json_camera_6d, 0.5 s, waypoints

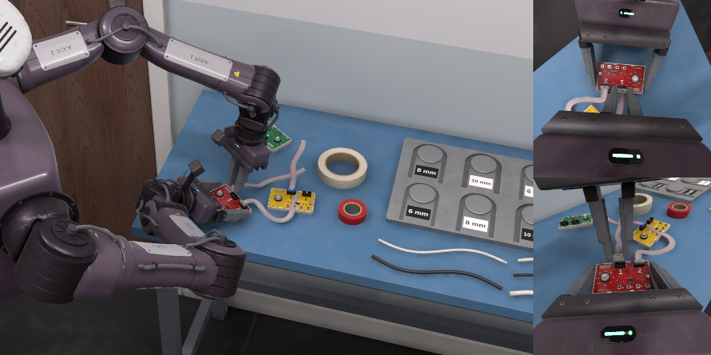R -82 48 1952, 70 1 71, 58 57 -58, 99. L -67 13 1939, -23 79 56, -58 -58 58, 16. Base. Camera 1398, 2 -72 -69
{"right": {"position": [-0.082, 0.048, 1.952], "rotation": [0.415, -0.821, -0.392, 0.582, 0.570, -0.580], "gripper": 0.099}, "left": {"position": [-0.067, 0.013, 1.939], "rotation": [-0.783, 0.187, -0.594, -0.577, -0.577, 0.578], "gripper": 0.016}, "base": [0.000, 0.000, 0.000]}

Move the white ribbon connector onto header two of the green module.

{"right": {"position": [-0.082, 0.050, 1.953], "rotation": [0.428, -0.822, -0.374, 0.585, 0.568, -0.579], "gripper": 0.080}, "left": {"position": [-0.066, 0.011, 1.938], "rotation": [-0.783, 0.186, -0.594, -0.576, -0.576, 0.579], "gripper": 0.000}, "base": [0.000, 0.000, 0.000]}
